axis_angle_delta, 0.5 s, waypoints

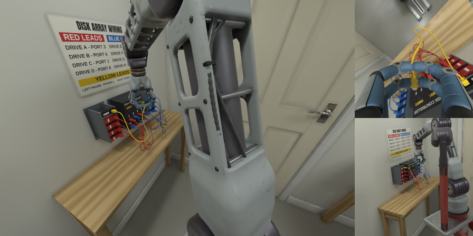R 803 -103 1150, 4 -2 -100, 35 94 -1, 0, tips 19 -6 129, 18 5 129, -18 14 130, -18 -12 130. Base. Camera 277 132 1414, 65 -56 -51, -65 -76 0

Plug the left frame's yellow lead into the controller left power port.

position: 8.5 -0.9 -6.5; rotation: -0.01 -0.02 1.00 38.7; gripper: 0.1; thumb: -0.1 1.6 -1.2; index: 0.0 -2.5 -1.8; middle: 0.0 -2.6 -1.9; ring: 0.0 2.6 -1.9
base: 0.0 0.0 0.0
